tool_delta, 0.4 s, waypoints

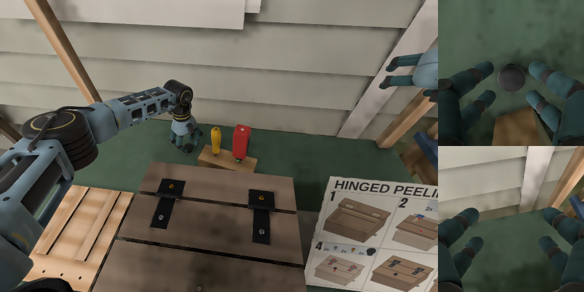R 408 219 374, 28 62 73, 94 -1 -35, 65, tips 19 -41 131, 19 41 131, -19 41 131, -19 -41 131. L -120 549 487, 0 100 0, 74 0 67, 36, tips 19 26 131, 19 -26 131, -19 -26 131, -19 26 131. Base. Head 8 49. Camera 581, 0 76 65, 100 0 0

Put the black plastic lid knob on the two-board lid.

R500500500500500500501i500500500m500500500 L499501516500500500498t500498500i500502500m500502500r500498500 B500500500
